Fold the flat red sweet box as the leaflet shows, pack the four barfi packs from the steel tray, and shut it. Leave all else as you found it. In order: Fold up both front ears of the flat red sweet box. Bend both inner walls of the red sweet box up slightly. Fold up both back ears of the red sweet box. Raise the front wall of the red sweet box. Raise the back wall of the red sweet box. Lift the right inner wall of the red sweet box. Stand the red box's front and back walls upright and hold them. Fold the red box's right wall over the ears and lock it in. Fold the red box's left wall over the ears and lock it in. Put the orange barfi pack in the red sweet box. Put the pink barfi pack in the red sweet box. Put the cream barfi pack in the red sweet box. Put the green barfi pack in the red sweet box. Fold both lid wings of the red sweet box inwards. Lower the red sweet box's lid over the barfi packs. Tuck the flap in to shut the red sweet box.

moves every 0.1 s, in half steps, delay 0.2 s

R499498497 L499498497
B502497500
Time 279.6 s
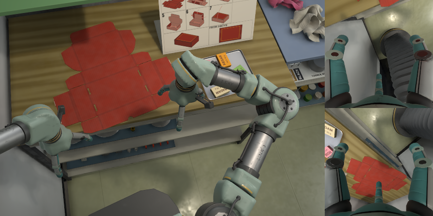C567 R527728351500600500410500457142t500418647i571541647m429541647e592689334 L433737314500600500590500543142t500582647i571459647m429459647e406637263

B506488501
B512477503
B518466505
B524457505
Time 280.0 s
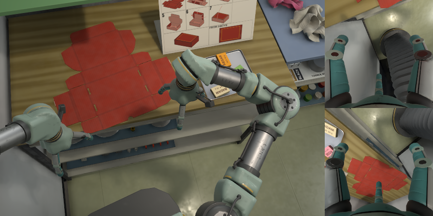C567 R528727353500600500410500457142t500418647i571541647m429541647e593689336 L434737316500600500590500543142t500582647i571459647m429459647e407637265

B528450506
B530446507
B530444507
B530445506
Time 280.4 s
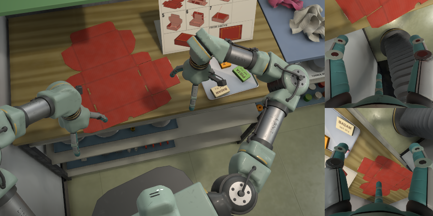C567 R539728373500600500411500455142t500418647i571541647m429541647e603689353 L446737334500600500589500545142t500582647i571459647m429459647e419637280

B528449506
R497494494 B525455506
B521462505
B516471503
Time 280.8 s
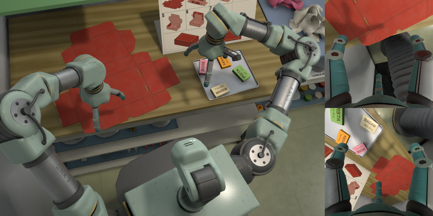C567 R552728395500600500411499454142t500418647i571541647m429541647e616689377 L460737355500600499589501547142t500582647i571459647m429459647e433637300

B509482502
hold
hold
hold
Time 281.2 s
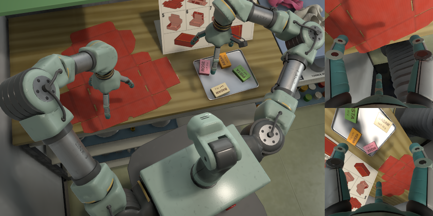C567 R558728406500600499412499453142t500418647i571541647m429541647e622689391 L466737365500600499588501547142t500582647i571459647m429459647e440637311

hold
hold
hold
hold
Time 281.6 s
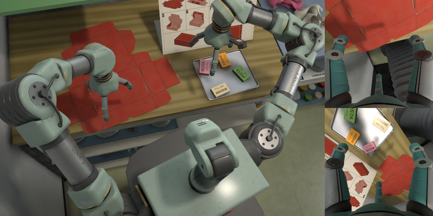C567 R557727404500600500412500452142t500418647i571541647m429541647e623689391 L465737363500600500588500547142t500582647i571459647m429459647e441637311

hold
hold
hold
hold
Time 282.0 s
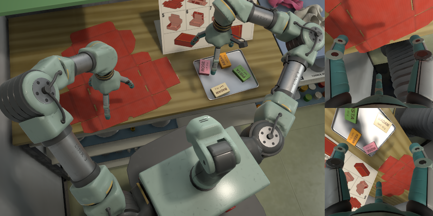C567 R557728405500600500412500453142t500418647i571541647m429541647e623689391 L466737364500600500588500547142t500582647i571459647m429459647e441637311

hold
hold
hold
L499498497
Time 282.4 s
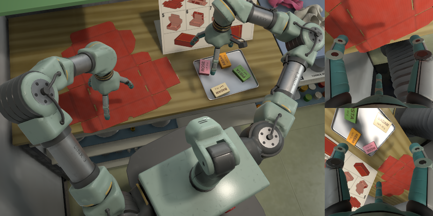C567 R557728405500600500412500453142t500418647i571541647m429541647e623689391 L466737364500600500588500547142t500582647i571459647m429459647e441637311

L500500500503504499500
L500502504505506499500
L502506508505508499500
L505508512508510498500
L507510516510514499500e484522511
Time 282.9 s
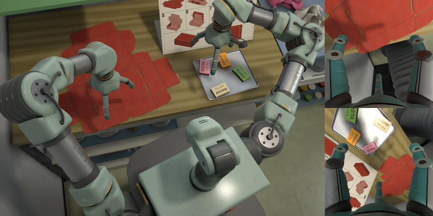C567 R557728405500600500412500453142t500418647i571541647m429541647e623689391 L466737364500600501589500546142t500582647i571459647m429459647e441637311

L508510518511516497500
L510512522514518496500
L513512526516522496500e477530512
L516512528519524495500e473534510
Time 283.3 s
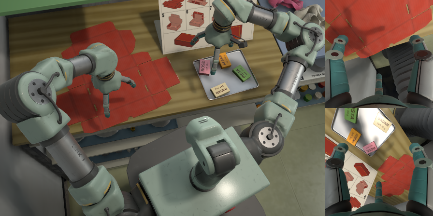C567 R557728405500600500412500453142t500418647i571541647m429541647e623689391 L467739368502600507593496538142t500582647i571459647m429459647e438641313

L520512533520526493500e471538510
L522512534523526493500e471540510
L527510537526528492500e471542510
L530506539528530491500e469546509
